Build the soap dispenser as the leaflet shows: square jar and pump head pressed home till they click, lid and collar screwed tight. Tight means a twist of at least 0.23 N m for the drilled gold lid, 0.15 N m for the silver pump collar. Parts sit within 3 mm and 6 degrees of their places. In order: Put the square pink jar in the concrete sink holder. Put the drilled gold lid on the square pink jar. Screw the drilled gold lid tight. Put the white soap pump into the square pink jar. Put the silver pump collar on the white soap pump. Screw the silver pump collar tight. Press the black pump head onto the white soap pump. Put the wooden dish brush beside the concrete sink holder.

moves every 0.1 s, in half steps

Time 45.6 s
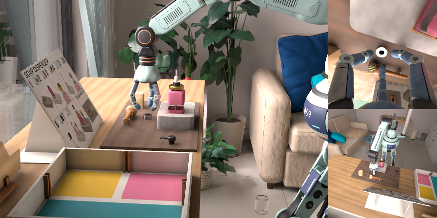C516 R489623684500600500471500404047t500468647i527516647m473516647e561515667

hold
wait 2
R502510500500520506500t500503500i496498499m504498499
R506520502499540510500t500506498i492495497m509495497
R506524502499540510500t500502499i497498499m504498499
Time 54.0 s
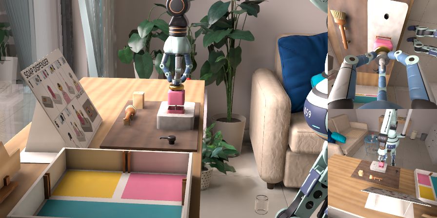C516 R514595667500600500589500454029t500478646i520512646m481511647e582478656

R500500500500528500500
R500500500500560500500
R500500500500586500500
R500500500498606500500i492496497m508494496
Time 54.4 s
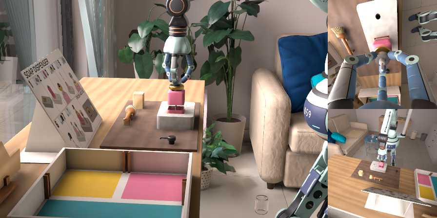C516 R514595667500600500564500423029t500478646i520511646m481511647e582478656

R502500500498614500500t500507497i490496496m509493495
R502500500500616500500t500508497i489496496m510492495
R500500500500614500500
R500500500498614500500i490495496m511492495
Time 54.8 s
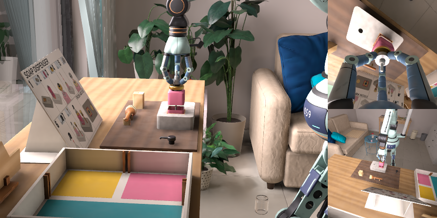C516 R514596667500600500484500401028t500478646i519511646m481511647e582478656

R502500500498616500500
R502500500498616500500
R500500500498614500500
R500500500500616500500
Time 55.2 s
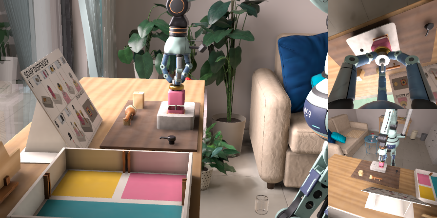C516 R514596667500600500414500448028t500478646i519511646m481511647e581478656

R500500498500618500500
R500500498498614500500
R500500498498616500500
R500500498498616500500
